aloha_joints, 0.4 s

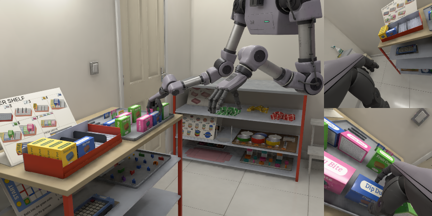R joints 8 12 65 -20 -49 58, 488 -447 71, 0 0 -100, 68 -74 0, 32, tips 15 14 124, 23 79 126, 5 44 74, -11 40 66, -27 38 60. L joints -13 3 133 2 -82 2, 380 280 268, 0 0 -100, -100 0 0, 96, tips 15 12 123, 26 -105 124, 5 -106 125, -16 -106 122, -40 -102 103. Torso joints 737. Base. Camera 890 1313 558, -24 -94 -25, -97 25 -1
[-0.235, 0.058, 2.316, 0.037, -1.433, 0.039, 1.00, 0.015, 0.012, 0.123, 0.026, -0.105, 0.124, 0.005, -0.106, 0.125, -0.016, -0.106, 0.122, -0.040, -0.102, 0.103, 0.136, 0.210, 1.141, -0.341, -0.863, 1.013, 0.34, 0.015, 0.014, 0.124, 0.023, 0.079, 0.126, 0.005, 0.044, 0.074, -0.011, 0.040, 0.066, -0.027, 0.038, 0.060, 0.737, 0.000, 0.000, 0.000]

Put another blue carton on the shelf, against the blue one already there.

[-0.236, 0.059, 2.316, 0.038, -1.434, 0.040, 1.00, 0.015, 0.012, 0.123, 0.026, -0.105, 0.124, 0.005, -0.106, 0.125, -0.016, -0.106, 0.122, -0.040, -0.102, 0.103, 0.138, 0.208, 1.125, -0.349, -0.849, 1.021, 0.25, 0.015, 0.021, 0.124, 0.023, 0.076, 0.126, 0.005, 0.044, 0.074, -0.011, 0.040, 0.066, -0.027, 0.038, 0.060, 0.737, 0.000, 0.000, 0.000]
